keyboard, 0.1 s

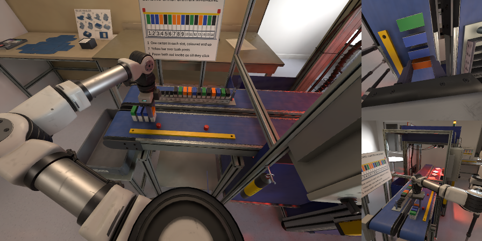R -132 440 449, -1 100 -1, 7 1 100, 43. Base. Camera 1394, 0 75 66, 100 0 0

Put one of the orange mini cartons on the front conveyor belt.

> z19
